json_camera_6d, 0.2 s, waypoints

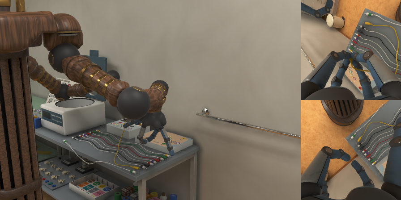R -16 203 1561, -20 90 40, 60 -20 77, 12, tips 0 -15 163, 146 0 157, 0 16 163, -145 0 158. L -66 115 1768, 51 86 -9, -80 43 -42, 5, tips 0 12 178, 12 0 178, 0 -13 179, -13 0 178. Base. Camera 755, -1 -97 -24
{"right": {"position": [-0.016, 0.203, 1.561], "rotation": [-0.772, -0.396, 0.497, 0.601, -0.204, 0.773], "gripper": 0.012, "thumb": [0.000, -0.015, 0.163], "index": [0.146, 0.000, 0.157], "middle": [0.000, 0.016, 0.163], "ring": [-0.145, 0.000, 0.158]}, "left": {"position": [-0.066, 0.115, 1.768], "rotation": [0.324, -0.283, -0.903, -0.797, 0.433, -0.421], "gripper": 0.005, "thumb": [0.000, 0.012, 0.178], "index": [0.012, 0.000, 0.178], "middle": [0.000, -0.013, 0.179], "ring": [-0.013, 0.000, 0.178]}, "base": [0.000, 0.000, 0.000]}

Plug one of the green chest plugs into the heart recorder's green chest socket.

{"right": {"position": [-0.058, 0.233, 1.588], "rotation": [-0.823, -0.193, 0.534, 0.566, -0.201, 0.800], "gripper": 0.013, "thumb": [0.000, -0.016, 0.163], "index": [0.146, 0.000, 0.157], "middle": [0.000, 0.017, 0.163], "ring": [-0.146, 0.000, 0.158]}, "left": {"position": [-0.084, 0.102, 1.840], "rotation": [0.521, -0.254, -0.815, -0.722, 0.377, -0.580], "gripper": 0.000, "thumb": [0.000, -0.023, 0.150], "index": [-0.035, 0.000, 0.134], "middle": [-0.002, 0.037, 0.132], "ring": [0.036, 0.000, 0.132]}, "base": [0.000, 0.000, 0.000]}
